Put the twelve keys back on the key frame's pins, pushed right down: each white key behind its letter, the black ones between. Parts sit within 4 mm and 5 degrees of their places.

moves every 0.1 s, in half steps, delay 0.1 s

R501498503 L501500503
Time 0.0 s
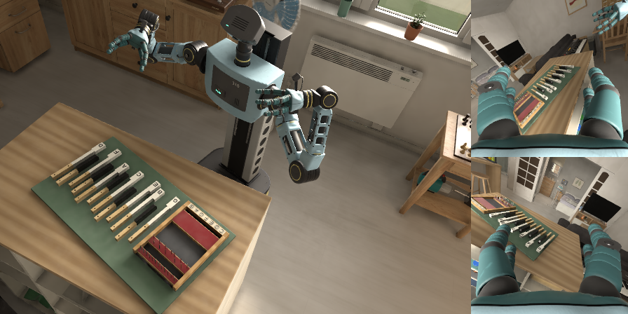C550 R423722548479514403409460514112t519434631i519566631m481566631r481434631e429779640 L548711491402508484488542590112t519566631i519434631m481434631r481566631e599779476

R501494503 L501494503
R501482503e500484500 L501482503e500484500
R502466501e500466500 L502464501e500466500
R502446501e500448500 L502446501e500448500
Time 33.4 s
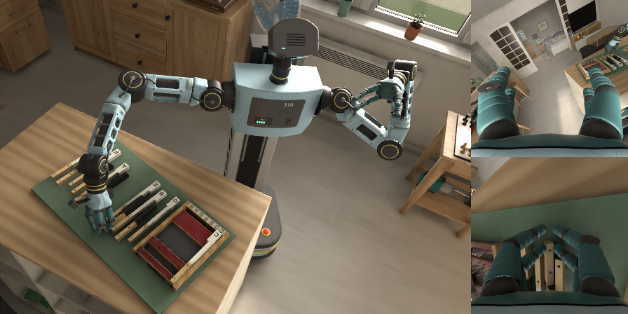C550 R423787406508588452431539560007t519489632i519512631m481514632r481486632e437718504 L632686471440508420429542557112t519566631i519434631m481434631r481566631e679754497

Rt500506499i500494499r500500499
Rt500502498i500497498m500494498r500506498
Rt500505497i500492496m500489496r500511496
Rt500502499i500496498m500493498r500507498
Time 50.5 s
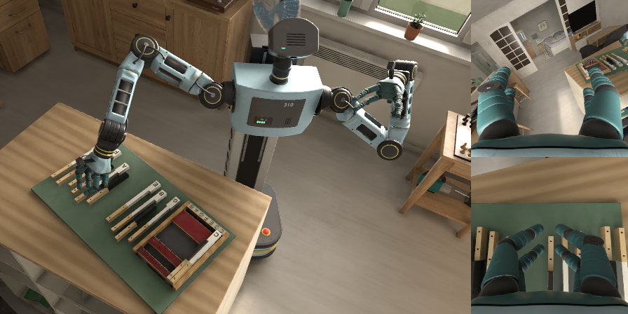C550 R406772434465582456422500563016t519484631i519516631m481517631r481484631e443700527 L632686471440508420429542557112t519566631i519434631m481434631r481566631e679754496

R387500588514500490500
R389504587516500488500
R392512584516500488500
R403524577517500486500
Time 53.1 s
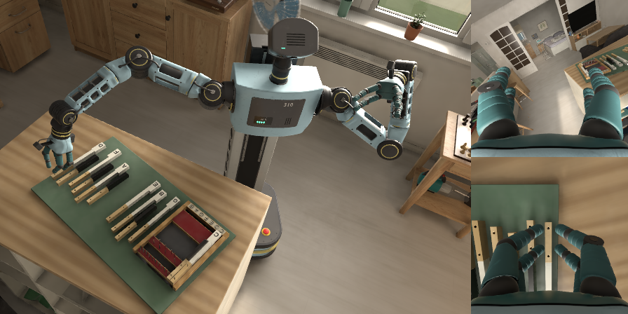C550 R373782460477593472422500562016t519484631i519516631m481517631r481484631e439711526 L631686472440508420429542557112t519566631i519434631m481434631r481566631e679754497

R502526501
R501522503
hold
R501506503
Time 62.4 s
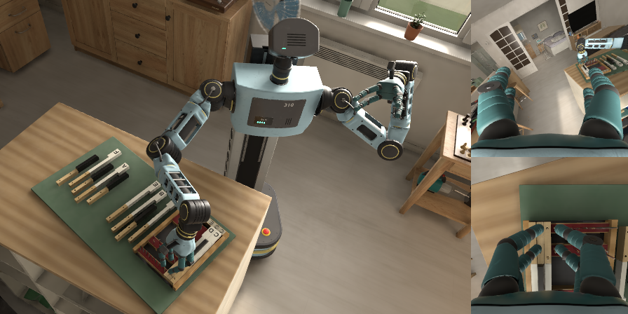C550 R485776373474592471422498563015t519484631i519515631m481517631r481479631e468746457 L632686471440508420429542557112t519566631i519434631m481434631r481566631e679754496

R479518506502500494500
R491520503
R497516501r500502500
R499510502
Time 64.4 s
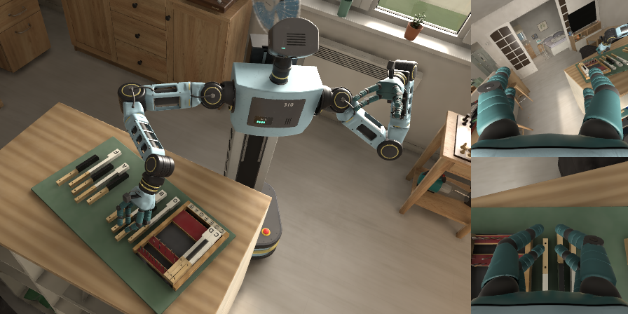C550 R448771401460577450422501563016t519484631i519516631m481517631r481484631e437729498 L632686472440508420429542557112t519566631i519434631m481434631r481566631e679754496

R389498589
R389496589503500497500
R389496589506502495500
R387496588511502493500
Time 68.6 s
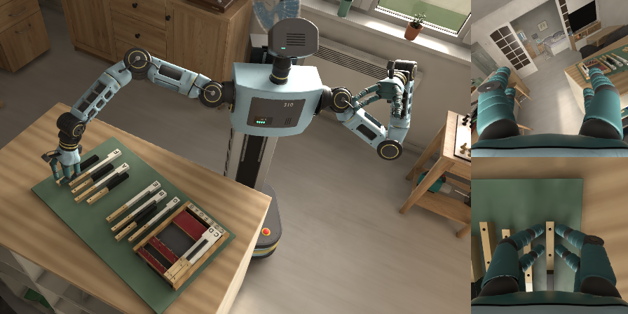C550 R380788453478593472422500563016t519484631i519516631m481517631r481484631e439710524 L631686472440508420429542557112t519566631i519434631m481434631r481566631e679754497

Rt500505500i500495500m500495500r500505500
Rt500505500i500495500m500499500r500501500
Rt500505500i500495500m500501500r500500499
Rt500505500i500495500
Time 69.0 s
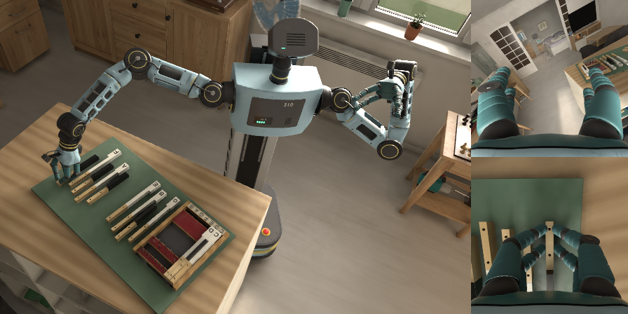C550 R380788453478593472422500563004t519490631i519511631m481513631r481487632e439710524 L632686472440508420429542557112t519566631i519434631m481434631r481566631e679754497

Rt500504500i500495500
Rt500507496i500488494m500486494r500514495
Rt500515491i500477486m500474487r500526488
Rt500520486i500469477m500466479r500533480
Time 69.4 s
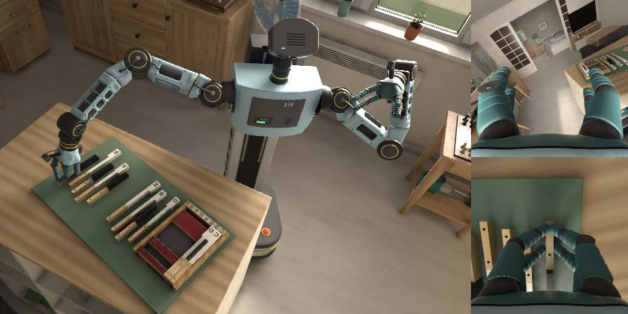C550 R380788453478593472422500563000t519494632i519507632m481514631r481487631e439710524 L632686472440508420429542557112t519566631i519434631m481434631r481566631e679754497

Rt500515491i500477485m500474486r500525486
R500498500t500514492i500478487m500476488r500523488
R500490500m500477488
R500478500
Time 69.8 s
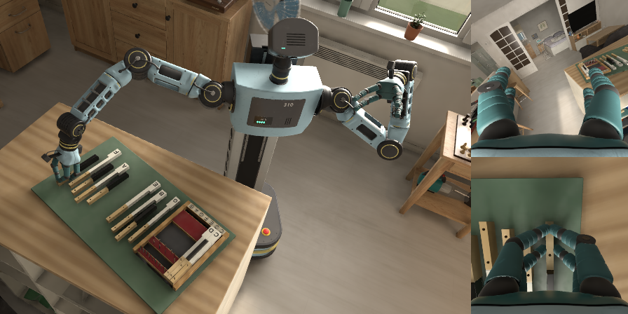C550 R380788453478593472422500563000t519494630i519506631m481512631r481489630e439710524 L632686472440508420429542557112t519566631i519434631m481434631r481566631e679754497

R501452503
R504428499
R520410489
R539406475
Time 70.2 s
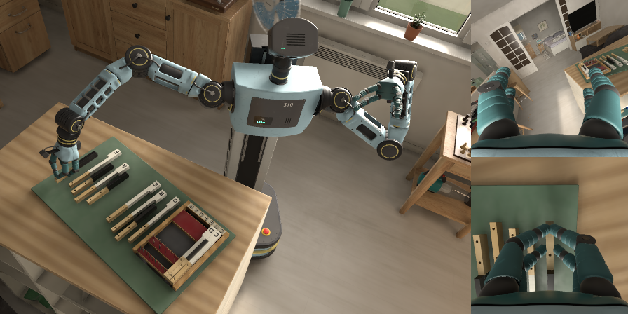C550 R380781453478593472422500563000t519494630i519506631m481512631r481489630e439709525 L631686471440508420429542557112t519566631i519434631m481434631r481566631e679754497

R567428452t500516491i500476484m500473485r500526485e508478502
R590456432t500518489i500473481m500470482r500529482e503484490
R607482418t500520488i500470479m500468480r500531480e498492479
R615494414500500500500e495498469
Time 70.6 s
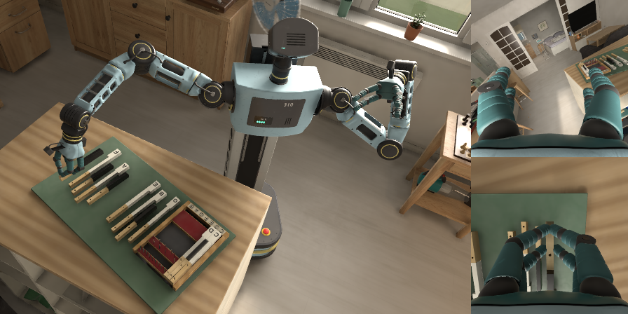C550 R390770445477593472422500563000t519495630i519506630m481512631r481489630e441705526 L632686472440508420429542557112t519566631i519434631m481434631r481566631e679754497

R617498415t500518489i500473482m500471483r500528483e493504462
R617498415t500514492i500478487m500477488r500523488
R617498415
R617498413
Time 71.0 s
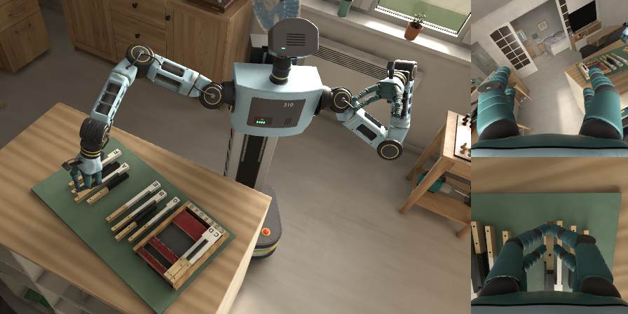C550 R408770431477593473422499563000t519494630i519506631m481512631r481489630e440705520 L632686471440508420429542557112t519566631i519434631m481434631r481566631e679754497

R617498413500500500500
R617500413t500515492i500477486m500475487r500524487
R617500413
R615500414t500514493i500478487m500476488r500523488
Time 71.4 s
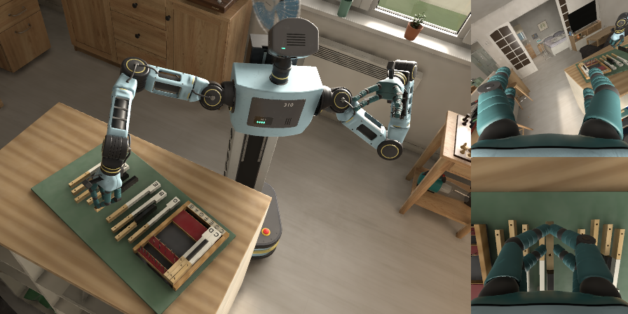C550 R426770417477594473422498563000t519494630i519506631m481512631r481489630e437711510 L632686471440508420429542557112t519566631i519434631m481434631r481566631e680754497

R614500416t499516491i500475484m500473485r500526485e518662382
R614500416t499518489i500473481m500470482r500529482
R617498413t500520488i500470479m500468480r500531480
R620496411
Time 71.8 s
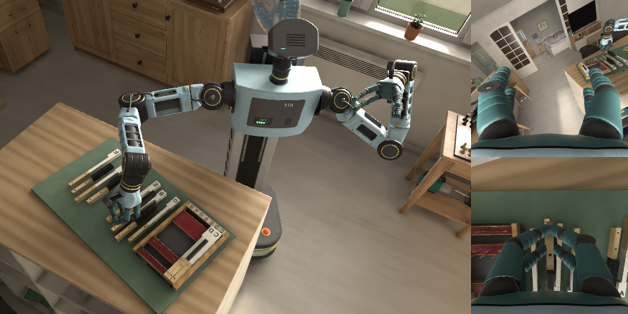C550 R444770404477594473422499563000t518495630i519506630m481512631r481489630e438734494 L631686471440508420429542557112t519566631i519434631m481434631r481566631e680754497

R622494412
R622496412
R619498413499498502500
R614502416e586498405
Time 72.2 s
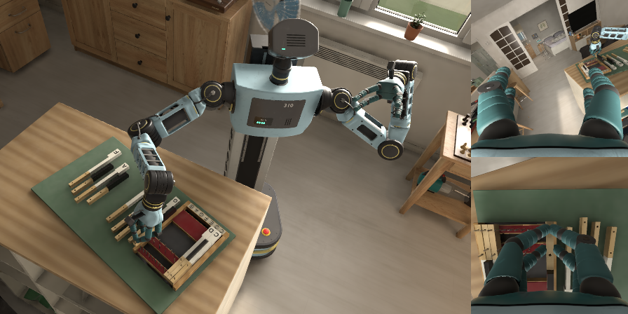C550 R462770390477594474422499563000t519495630i519506631m481512631r481489630e450746474 L632686471440508420429542557112t519566631i519434631m481434631r481566631e680754497

R600506426e579490422
R586508439
R564508455
R546506468e537490470
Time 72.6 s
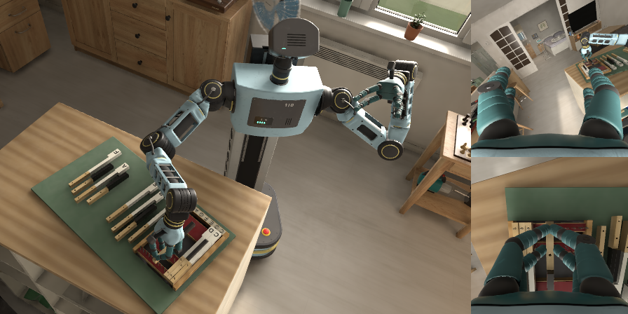C550 R478771378477594474422498563000t519495630i519506631m481512631r481489630e463746461 L632686471440508420429542557112t519566631i519434631m481434631r481566631e679754497

R524508482e519488481
R511510493500500500500t500518490i500473482m500471483r500528484e504488493
R503508499t500514493i500478487m500477488r500523488
hold
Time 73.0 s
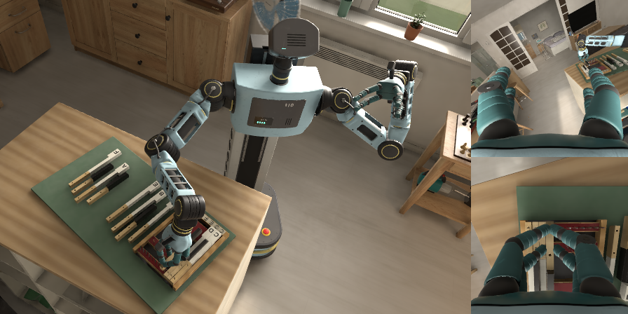C550 R482773375476594474422498563000t519495630i519506631m481512631r481489630e467744457 L632686471440508420429542557112t519566631i519434631m481434631r481566631e680754497

hold
R499500502
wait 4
R497500503
hold
hold
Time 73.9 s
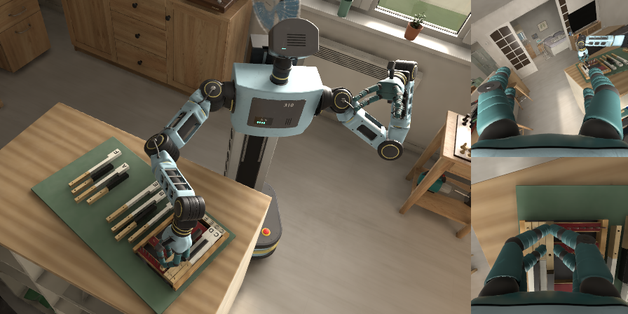C550 R482773375477594474422498563000t519494630i519506631m481512631r481489630e467744457 L632686471440508420429542557112t519566631i519434631m481434631r481566631e680754497

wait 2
R501500503
R501504503
R503508503
R501512503
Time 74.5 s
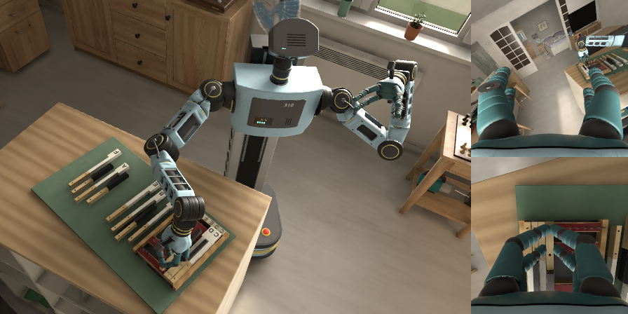C550 R482774375477594474422498563000t519494630i519506631m481512631r481489630e467744457 L632686471440508420429542557112t519566631i519434631m481434631r481566631e680754497

R499514504
R497516503498500499500
R498516506497500501500
R498514506495500503500t500515492i500477486m500475487r500525487
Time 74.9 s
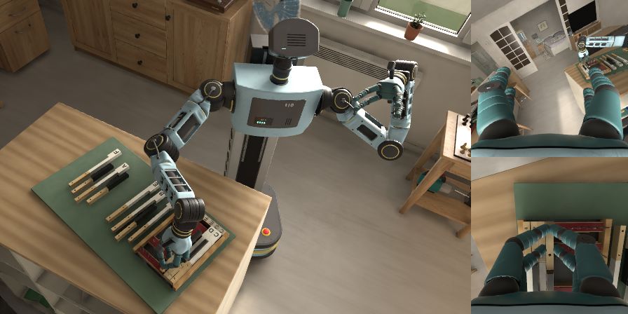C550 R482776375477594474422498563000t519494630i519506631m481512631r481489630e467745458 L632686471440508420429542557112t519566631i519434631m481434631r481566631e680754497

R499510504t500517490i500474483m500472484r500528484
R499506504t500519488i500471480m500469481r500530481
Rt500520488i500470479m500468480r500532480
hold
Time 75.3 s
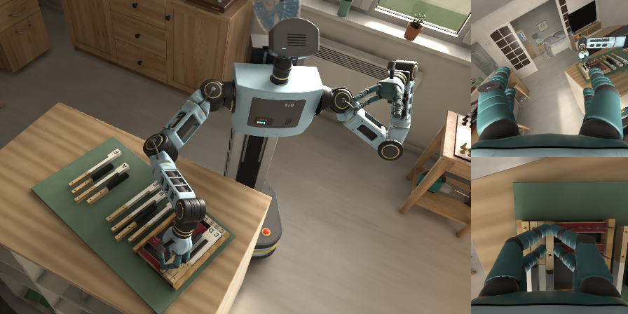C550 R482778375476593472422499563000t519494630i519506630m481511631r481489630e466746459 L632686471440508420429542557112t519566631i519434631m481434631r481566631e680754497

Rt500518490i500473482m500471483r500529483
Rt500520488i500470479m500468480r500532480
R497500503499500502500t500516491i500476485m500475486r500525486
Rt500505497i500491496m500491496r500509496
R499502504497500503500t500499500i500501500m500501500r500499500
Rt500497500i500504500m500503500r500497500
Rt500495500i500506500m500505500r500496500
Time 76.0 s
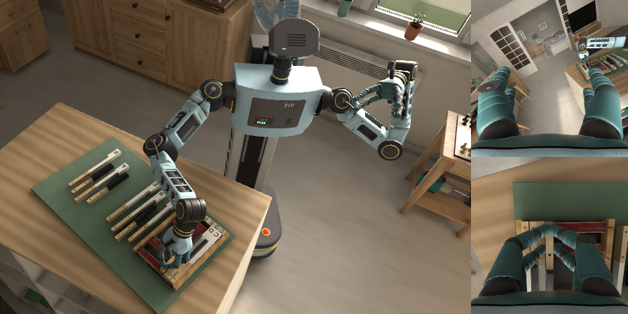C550 R482778375475592471422498563000t519494630i519506630m481512631r481488631e465746459 L632686471440508420429542557112t519566631i519434631m481434631r481566631e680754497

Rt500492500i500508500m500507500r500494500
R499498502t500493501m500503500r500494500
R499488502m500499500r500494500
R497476503m500498500r500495500
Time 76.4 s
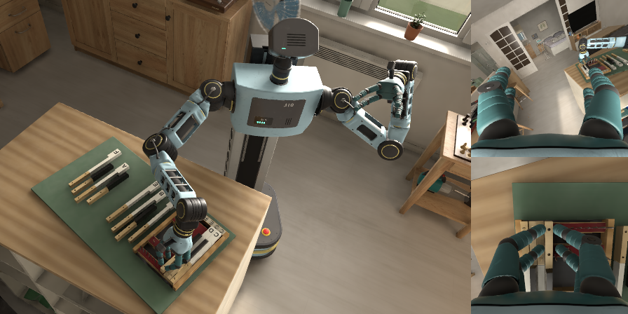C550 R482778375474592470422498563009t519487630i519513631m481518631r481484630e465746459 L632686472440508420429542557112t519566631i519434631m481434631r481566631e680754497

R482478505501500496500r500500501
R468488509502500492500t500499500i500501500r500504500
R468506509504500493500
R477518507r500503500
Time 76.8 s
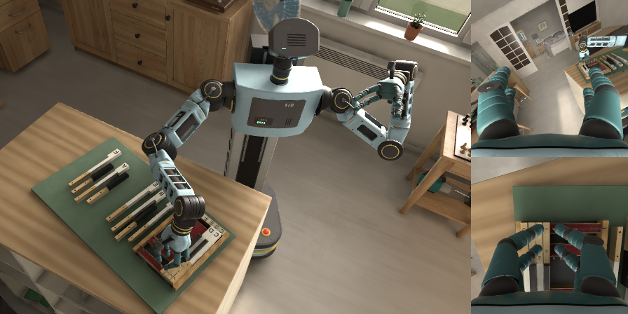C550 R480775376475592471422499563015t519484631i519516631m481516631r481480631e464745459 L632686471440508420429542557112t519566631i519434631m481434631r481566631e680754497

R490520505
R497516503
hold
R499504502
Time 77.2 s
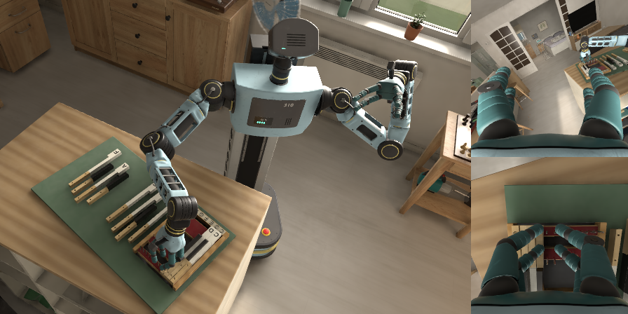C550 R478778376477593472422500563016t519484631i519516631m481516631r481483631e463746461 L632686471440508420429542557112t519566631i519434631m481434631r481566631e680754497

hold
hold
R496486505494500505500
R492470512489500509500
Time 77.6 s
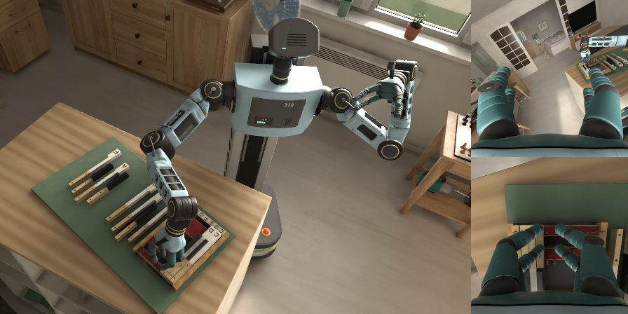C550 R478778376477593472422500563016t519484631i519516631m481516631r481484631e463746461 L632686472440508420429542557112t519566631i519434631m481434631r481566631e679754497

R477458526481500515500
R463460545473500521500
R444472564469500526500
R428484578466500527500
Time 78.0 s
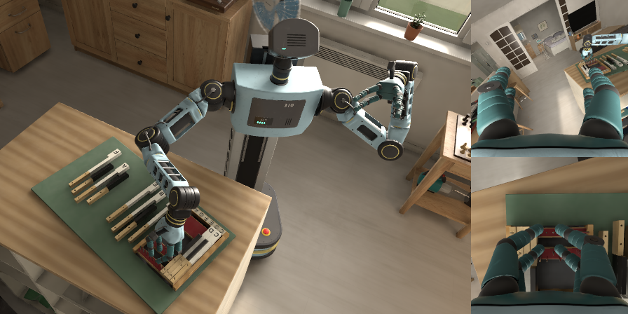C550 R474773380470588462422500563016t519484631i519516631m481516631r481483631e458745465 L632686471440508420429542557112t519566631i519434631m481434631r481566631e680754497

R416492589475500521500
R408496593483500514500
R404498594494500505500
R402498593505502497500
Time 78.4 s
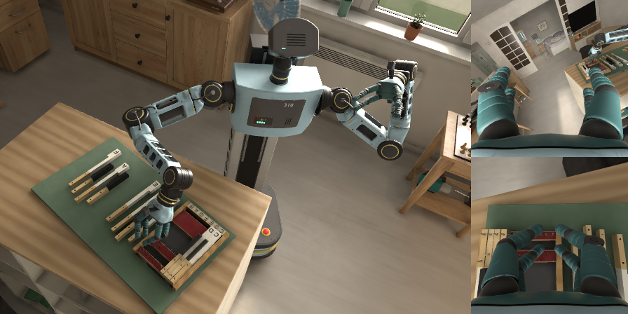C550 R461771393460577450422501563016t519484631i519516631m481516631r481483631e444741482 L632686472440508420429542557112t519566631i519434631m481434631r481566631e679754496

R403500589516502488500
R402502585527502479500
R406510580531502474500
R410518575531502474500
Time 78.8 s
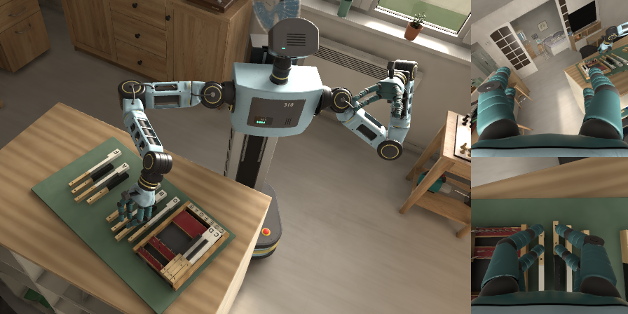C550 R446772407465583457423500563016t519484631i519516631m481516631r481483631e437727500 L632686472440508420429542557112t519566631i519434631m481434631r481566631e679754496

R421528566525502479500
R432532556520500483500
R451530543514500490500
R465524531509500492500
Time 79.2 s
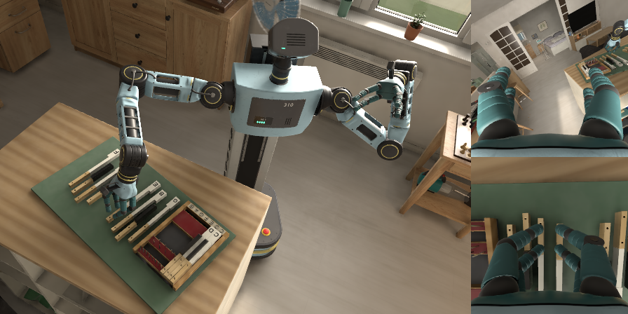C550 R434777417475592469423500564016t519484631i519516631m481516631r481483631e436718508 L632686471440508420429542557112t519566631i519434631m481434631r481566631e679754496

R481518519
R490516512
hold
hold
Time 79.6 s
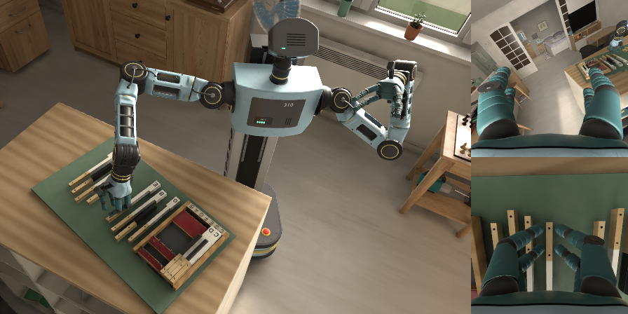C550 R430780420477593472423500564016t519484631i519516631m481516631r481483631e437716511 L632686471440508420429542557112t519566631i519434631m481434631r481566631e679754497

hold
R501500503
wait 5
R502498501
hold
hold
hold
R501510503
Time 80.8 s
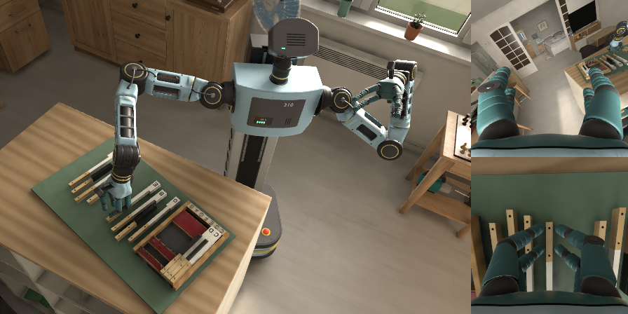C550 R431780420477593472423500564016t519484631i519516631m481516631r481483631e436716510 L632686471440508420429542557112t519566631i519434631m481434631r481566631e679754497

R502522501
R502530501
R500530500
R499526502
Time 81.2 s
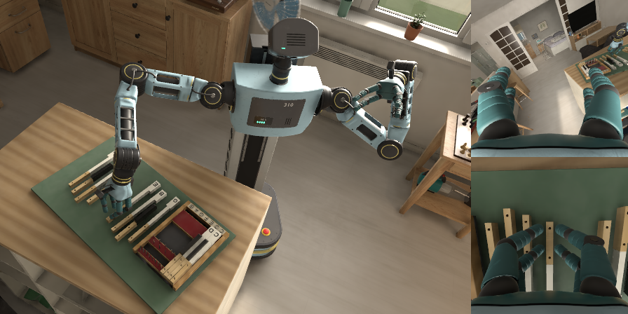C550 R431783420477593472423500564016t519484631i519516631m481516631r481483631e436717510 L632686472440508420429542557112t519566631i519434631m481434631r481566631e679754497

R499522502
R501514503
hold
hold
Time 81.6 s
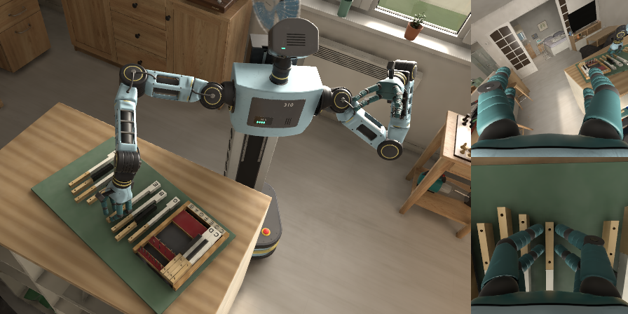C550 R431787420477593472423500564016t519484631i519516631m481516631r481483631e436717509 L632686471440508420429542557112t519566631i519434631m481434631r481566631e679754497

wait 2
R499500502t500505500i500496500m500496500r500505500
R499502502
Rt500505500i500496500m500495500r500505500
Rt500505500i500496500m500500501r500501500
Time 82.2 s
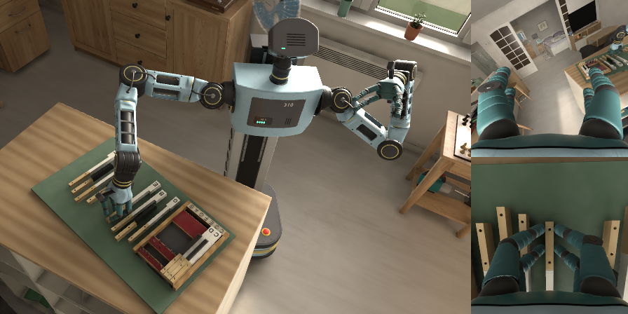C550 R431788420477593472423500564010t519487631i519514631m481514631r481486631e436717509 L632686471440508420429542557112t519566631i519434631m481434631r481566631e679754497

Rt500505500i500496500m500501500r500499500
Rt500505500i500496500
Rt500504500i500496500
Ri500496500
